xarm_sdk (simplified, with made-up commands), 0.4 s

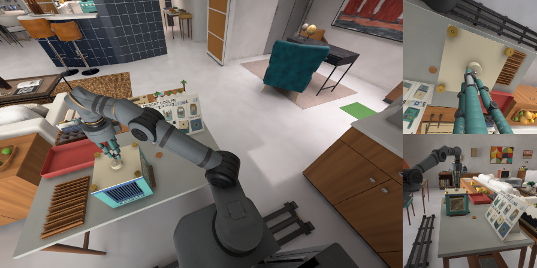R 531 371 297, 0 7 -100, -86 51 4, 31. Base. Camera 13 140 874, 62 -25 -74, -37 -93 0
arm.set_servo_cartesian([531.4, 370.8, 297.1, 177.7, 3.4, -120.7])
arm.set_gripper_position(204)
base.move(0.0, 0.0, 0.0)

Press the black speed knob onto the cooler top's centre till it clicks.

arm.set_servo_cartesian([522.5, 388.4, 289.0, 177.6, 3.6, -120.7])
arm.set_gripper_position(181)
